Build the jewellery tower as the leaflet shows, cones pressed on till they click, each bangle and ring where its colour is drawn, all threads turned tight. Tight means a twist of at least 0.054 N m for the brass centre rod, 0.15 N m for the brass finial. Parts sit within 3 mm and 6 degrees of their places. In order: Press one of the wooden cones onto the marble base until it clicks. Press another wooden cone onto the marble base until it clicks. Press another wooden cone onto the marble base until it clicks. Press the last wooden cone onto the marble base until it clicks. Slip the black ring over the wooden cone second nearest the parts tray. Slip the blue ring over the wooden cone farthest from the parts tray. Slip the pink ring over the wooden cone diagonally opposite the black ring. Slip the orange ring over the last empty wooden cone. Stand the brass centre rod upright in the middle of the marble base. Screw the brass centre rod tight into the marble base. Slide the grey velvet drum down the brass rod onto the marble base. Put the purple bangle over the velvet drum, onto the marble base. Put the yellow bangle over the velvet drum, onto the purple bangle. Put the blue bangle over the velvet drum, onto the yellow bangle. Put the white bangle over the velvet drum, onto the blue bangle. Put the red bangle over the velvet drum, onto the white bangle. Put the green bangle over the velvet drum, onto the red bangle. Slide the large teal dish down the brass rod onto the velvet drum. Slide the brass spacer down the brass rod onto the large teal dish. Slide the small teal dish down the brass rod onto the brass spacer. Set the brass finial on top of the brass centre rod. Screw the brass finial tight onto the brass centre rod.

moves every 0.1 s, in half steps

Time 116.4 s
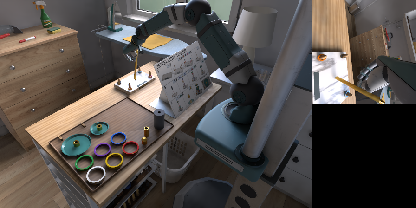C538 R466634533517588544402509520001t515537624i524553625m507554625e542547449

R500504500501496497500
hold
Ri500501500
hold
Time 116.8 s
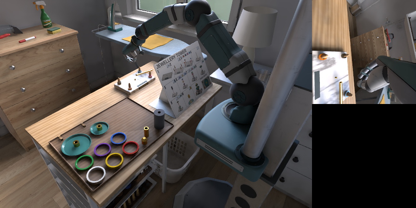C538 R466634533518588544402510519004t515537624i524556626m507557625e541547449

hold
hold
hold
R501498502t500499500i500501500m500501500
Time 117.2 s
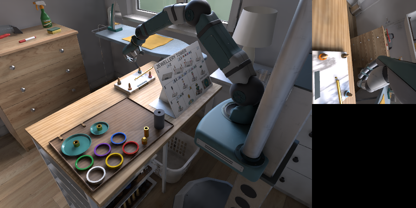C538 R466634533518588544402510519004t515537624i524556626m507557625e541547449

R508492512498504501500t500491500i500509500m500509500
R517488527496508500500
R531496552494516502500
R542512573492522503500
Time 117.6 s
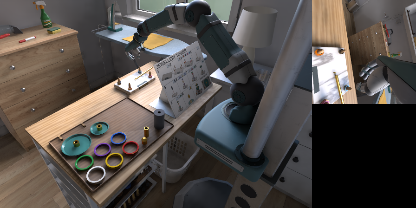C538 R471633540521590540404510527021t515529624i524565626m507565625e542549452

R549528583491526504500
R551538586491526504500
R550546585492524503500
R549556580493524504500
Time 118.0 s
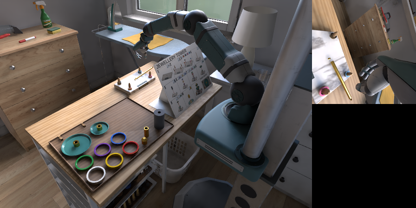C538 R481641557525592529410511543022t515529624i524565626m507566625e543560462

R545564573493522504500
R539570565495520503500
R530568547497514502500
R519560530498508501500
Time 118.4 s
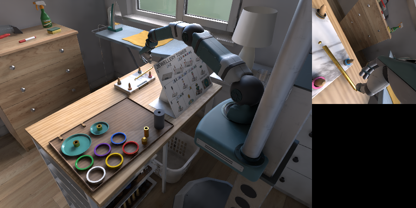C538 R488656569526594521416511553022t515529624i524565626m507566625e544576472

R510542515
R503526505
R501510502501500502500
R500502500
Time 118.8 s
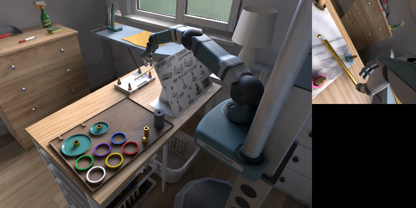C538 R488660570526594521417511554022t515529624i524565626m507566625e544581473

hold
R500500500500500500500
R500502500
R501514497
R501528497
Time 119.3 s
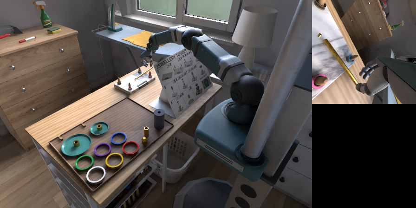C538 R488662570526594521417510554022t515529624i524565626m507566625e544581474

R501534497
R500530500
R500524500
R500518500
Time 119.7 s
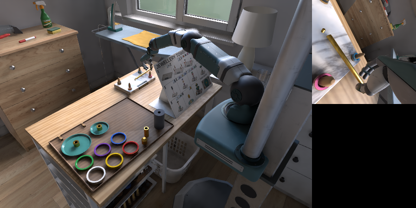C538 R489668570526594521417511554022t515529624i524565626m507566625e543584474

hold
R500504500
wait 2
Rt500506500i500494500m500495500
hold
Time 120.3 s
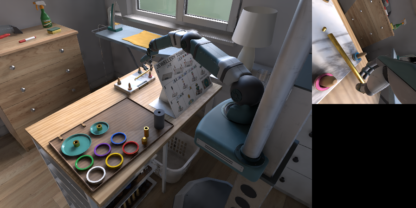C538 R489669570526594521417511554020t515530624i524564626m507565625e543585474

Ri500494500m500495500
Rt500505500i500495500m500495500
Rt501505499i500497499m500497499
Rt501513495i499493497m499494497
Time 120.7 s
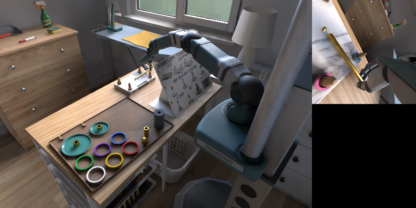C538 R488669570526594521417510554009t515535625i524558626m507559626e543585474

Rt502521491i498490495m499491495
Rt502518493i498491497m499492496
R500492500t502519493i498491497m499491496
R500478500t502520492i498490496
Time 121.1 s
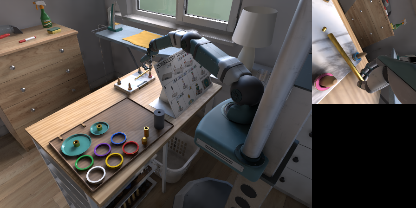C538 R489669570526594521417511554006t515537624i524557625m506558625e543585474

R500464500t503521492i498489496m500490496
R500458500
R500454500m500491496
R499454498t501519492
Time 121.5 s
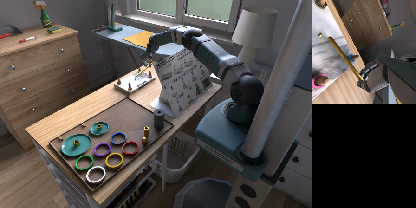C538 R489661570526594522417510554006t516537624i524558625m507558624e544580473

R499458498t501518493i498489496m499492497
R499468498t501517494i498490496m499493497
R500478500t501516494
hold
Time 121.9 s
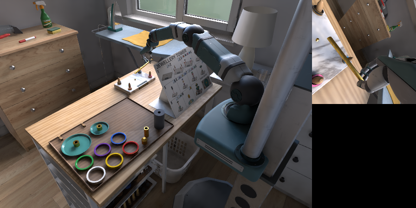C538 R489654570526594522417510554006t516537624i524558625m506558624e545577472

Rt500516494
hold
Rm500494498
R497486499
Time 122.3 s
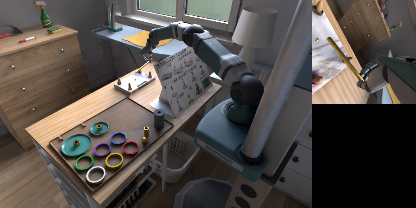C538 R489654570526594522417511554006t515537624i524558625m506558624e545577472

R497466499
R484448494503494501500
R460436483510486501500
R438438473517478501500
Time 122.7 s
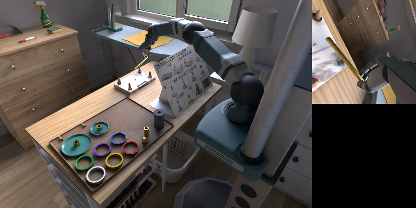C538 R485645569525593526414509551006t515537624i524557625m506558625e544572470

R426448467522474500500
R425460460523472499500
R427468457523472499500t501515495i498491497
R431472452526472500500
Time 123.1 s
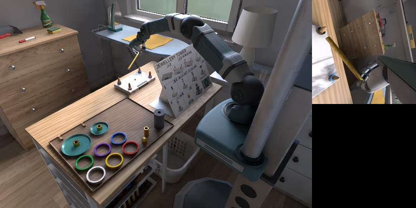C538 R470636562518587545406502534006t515537624i524557625m506558625e540564463

R433476451526472500500
R436478448526472500500
R439480446527474502500t500514495m500495498
R442482442527474502500i499492497
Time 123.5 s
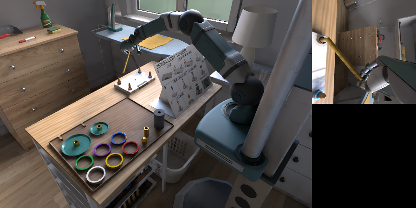C538 R457631552507577564401497515006t515536624i524558626m506558625e538558456

R444482439527474502500t500513495
R448486438527476502500
R452488436530476502500
R453490435530476502500t501514495
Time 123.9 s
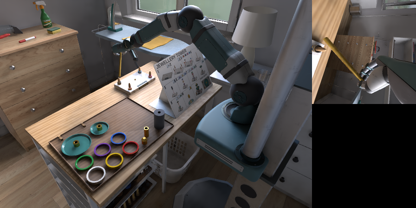C538 R446627540494561579400495496006t515536624i524557625m507558625e536553449

R456492431530478502500t501515495i498492497m499494498
R459492429530478502500t501516494i498491496
R462494427531480504500
R467496423531480504500
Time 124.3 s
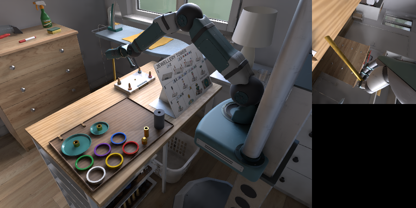C538 R437625526479542588402495479006t515537624i524557625m506559625e533550443

R469498422531480504500t501517494m500493497
R472500420532482506500i498491497m500492497
R476504418533482507500t502518493
R481506415533482507500
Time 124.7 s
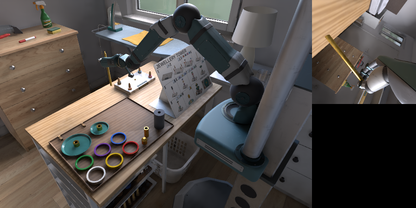C538 R431624510466520592406498466006t515537624i524557625m507559625e530550438

R484510413533484507500t502517494
R488516408533484507500t501516494
R492524403534486509500
R498532408531488508500t501515495m499493497
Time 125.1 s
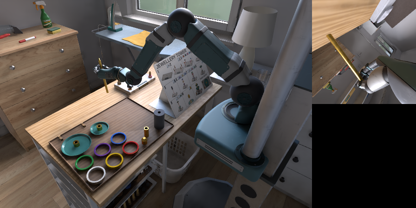C538 R428626491455495589410502455006t515537624i524557625m507559625e524553433

R503540424524490508500
R504540450516494506500t501514495i498492497
R503532475509496503500m499494497
R501518490
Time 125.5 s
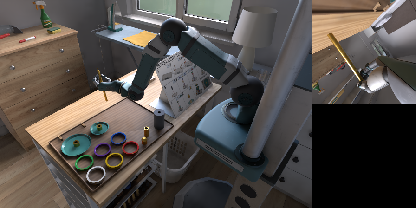C538 R429634479451482586413504451006t515536624i524557625m507558625e518560432

R501508497
hold
Rt501515495
Ri498491497
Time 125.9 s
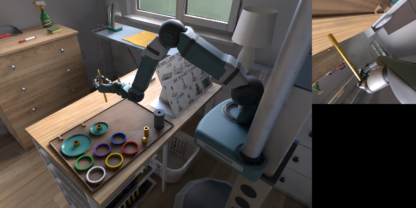C538 R429635479451482585413504451006t515537624i524557625m506558625e518561432

hold
R500498500503500501500
R498504501507500507500
R498512501513500513500
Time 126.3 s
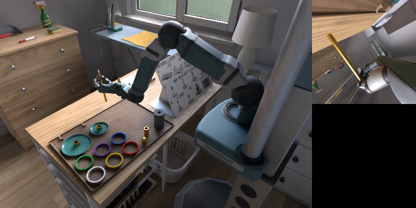C538 R429635479452477585413503452006t515536624i523557625m506558625e517562432

R498520501514502515500
R500520500512502511500
R502518499507500507500
R502514499502500503500
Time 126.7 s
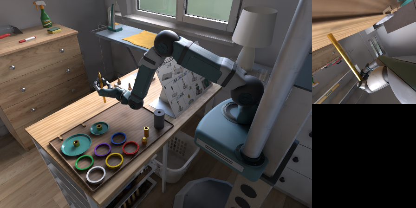C538 R429639479455468583412500452006t515536624i523557625m506558625e513571433

R500512500
R500508500t501514495i499492497
R500504500
hold
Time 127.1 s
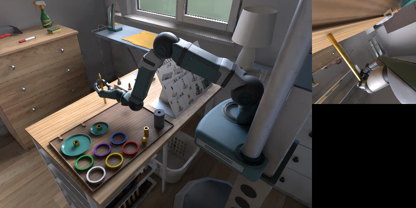C538 R429640479455468583412500452006t515536624i524556625m506558625e513572434

hold
R503502501498500501500
R506502501498500504500
hold
hold
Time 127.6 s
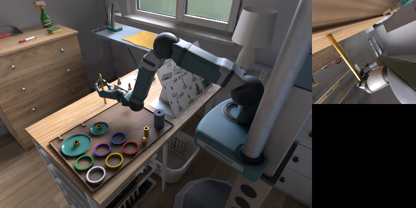C538 R429641479455468583412498452006t515536624i524556625m506558625e513573434

hold
R500502500t501507498i499496499m500497499
Rt501500500i500499500m500499500
Rt500498500i500502500m500502500
Rt500496500i500504500m500504500
Rt500490500i500512500m500511500
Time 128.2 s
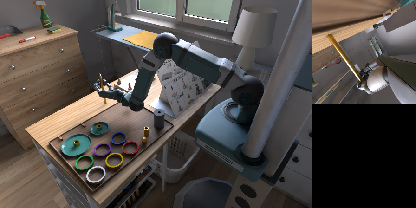C538 R429641479455468583412498452013t514533624i524560626m506562625e513573434

Ri500512500
Ri500508500m500506500
hold
Rt501499500
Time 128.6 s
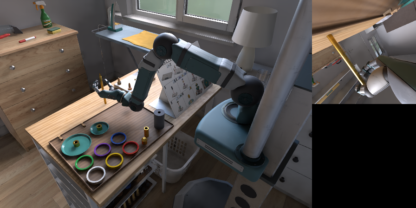C538 R429641479455468583412498452030t514525624i524570626m506569625e512573434

hold
R500500500496500498500
R502500499486498493500
R502500499478496488500
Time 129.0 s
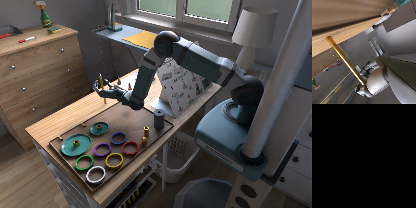C538 R429641479453475585413498451030t515524624i524570626m506569625e513571434

R502500499472496487500
R502502499471498485500
R503502501470498483500
R503500501469500485500
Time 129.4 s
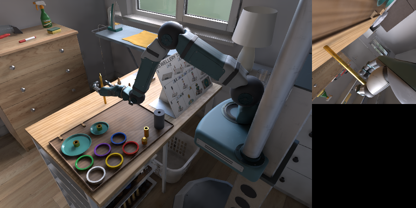C538 R430643479450498587413498450030t515524624i524570626m506569625e517563432

R500500500470500486500
R500500500470502486500
R500500500471502485500
R500500500471504485500
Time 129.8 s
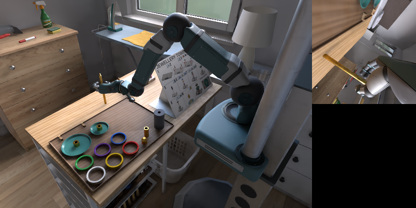C538 R430644479453521585412497452030t515524624i524570626m506569625e521555431

R498502501470504483500
R497500502469506485500
R498500501470506486500
R498500501471508485500
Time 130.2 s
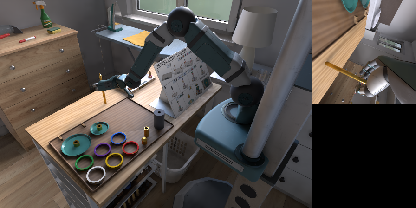C538 R430645479460543580410497457030t515524624i524570626m506569625e525550430

R498502501471508485500
R496502500471508485500
R496502500473510484500
R498500501477510486500
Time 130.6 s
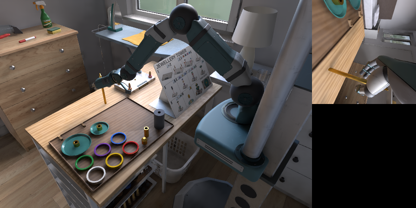C538 R429646479470562572407499463030t515524624i524570626m506569625e527548429

R498500501482508490500
R498500501488504493500
hold
hold
